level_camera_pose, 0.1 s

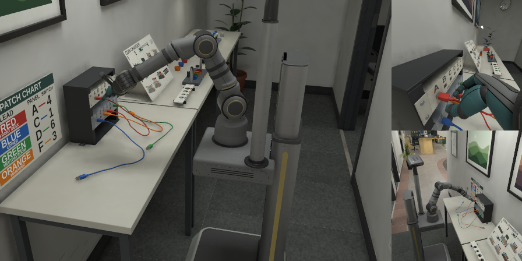R -364 598 1511, -70 70 15, 21 0 98, 12, tips 13 22 105, 13 56 106, 5 36 62. Base. Camera 797, 1 44 90, 100 -2 0
R409650628430570515521500598012t500500500i500500500m500500500 B500500500

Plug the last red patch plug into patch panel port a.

R408650628430570515521500598004t500505500i500494500
